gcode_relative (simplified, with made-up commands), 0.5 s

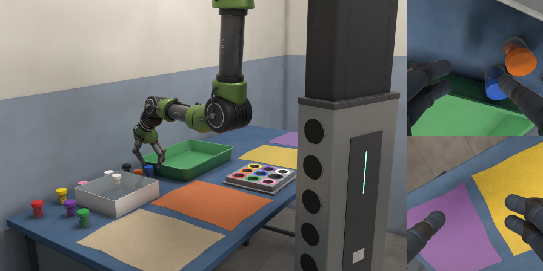R 359 -499 228, 0 1 -100, 0 100 1, 60, tips 0 -39 145, 12 38 146, -12 38 146. L 523 283 87, 12 -16 -98, 79 62 0, 46, tips 0 32 145, 12 -31 147, -12 -31 147. Base. Camera -779 835 555, 83 -50 -26, -52 -85 -3

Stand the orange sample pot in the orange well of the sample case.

T1 G91 G1 X0.0 Y0.0 Z0.0 A0.0 B0.0 C0.0 S60.1
T2 G91 G1 X21.4 Y-4.5 Z-2.2 A-0.2 B-0.4 C-10.6 S46.0
